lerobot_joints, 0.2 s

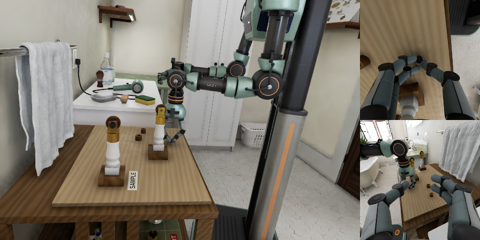R joints 3 0 87 81 -88 1, 442 -9 231, 3 99 -16, 100 -3 -1, 45, tips 0 -32 145, 12 30 146, -12 30 146. L joints -10 -4 101 -4 -91 -3, 365 219 39, 0 0 -100, -100 5 0, 3, tips 0 10 144, 12 -14 147, -12 -6 144. Torso joints 849. Base. Camera 235 1079 395, 11 -95 -30, -98 -15 10
{"right_j1.pos": 3.3, "right_j2.pos": 0.4, "right_j3.pos": 86.7, "right_j4.pos": 81.0, "right_j5.pos": -88.4, "right_j6.pos": 0.9, "right_grip.pos": 36, "right_thumb_x.pos": 0.0, "right_thumb_y.pos": -31.6, "right_thumb_z.pos": 145.3, "right_index_x.pos": 11.5, "right_index_y.pos": 30.3, "right_index_z.pos": 146.3, "right_middle_x.pos": -11.5, "right_middle_y.pos": 30.4, "right_middle_z.pos": 146.3, "left_j1.pos": -9.7, "left_j2.pos": -3.9, "left_j3.pos": 100.8, "left_j4.pos": -4.1, "left_j5.pos": -90.7, "left_j6.pos": -3.4, "left_grip.pos": 2, "left_thumb_x.pos": 0.0, "left_thumb_y.pos": 9.6, "left_thumb_z.pos": 144.4, "left_index_x.pos": 11.5, "left_index_y.pos": -14.5, "left_index_z.pos": 146.6, "left_middle_x.pos": -11.5, "left_middle_y.pos": -6.2, "left_middle_z.pos": 144.4, "t1.pos": 848.9, "forward.pos": 0.0, "left.pos": 0.0, "turn_left.pos": 0.0}

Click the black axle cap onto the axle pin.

{"right_j1.pos": 3.3, "right_j2.pos": 0.4, "right_j3.pos": 86.7, "right_j4.pos": 81.0, "right_j5.pos": -88.4, "right_j6.pos": 1.0, "right_grip.pos": 36, "right_thumb_x.pos": 0.0, "right_thumb_y.pos": -32.1, "right_thumb_z.pos": 145.2, "right_index_x.pos": 11.5, "right_index_y.pos": 30.4, "right_index_z.pos": 146.2, "right_middle_x.pos": -11.5, "right_middle_y.pos": 30.5, "right_middle_z.pos": 146.3, "left_j1.pos": -10.1, "left_j2.pos": -2.7, "left_j3.pos": 103.9, "left_j4.pos": -0.4, "left_j5.pos": -93.6, "left_j6.pos": -3.2, "left_grip.pos": 0, "left_thumb_x.pos": 0.0, "left_thumb_y.pos": 7.8, "left_thumb_z.pos": 144.2, "left_index_x.pos": 11.5, "left_index_y.pos": -8.4, "left_index_z.pos": 144.5, "left_middle_x.pos": -11.5, "left_middle_y.pos": -8.4, "left_middle_z.pos": 145.5, "t1.pos": 848.9, "forward.pos": 0.0, "left.pos": 0.0, "turn_left.pos": 0.0}
